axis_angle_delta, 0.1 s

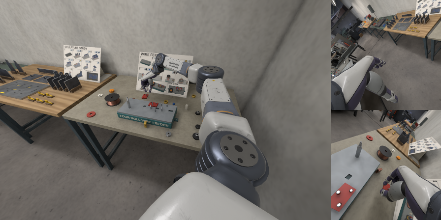R 605 -574 97, -1 4 -100, 91 40 0, 5, tips 15 32 125, 16 61 126, 7 44 74, -10 40 66, -21 39 59. L 514 366 575, 0 0 -100, -100 0 0, 96, tips 15 12 123, 21 -106 124, 4 -106 125, -13 -107 122, -28 -104 102. Base. Head -55 40. Camera 99 -70 508, 45 -63 -64, -81 -58 0

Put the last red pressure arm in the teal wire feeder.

right position: 3.8 -2.5 -0.9; rotation: -0.08 -0.02 -1.00 19.6; gripper: 0.5; thumb: 0.0 0.0 0.0; index: 0.0 0.0 0.0; middle: 0.0 0.0 0.0; ring: 0.0 0.0 0.0; little: 0.0 -0.1 0.1
left position: 0.1 0.0 0.0
base: 0.0 0.0 0.0
head: 0.1 -0.1
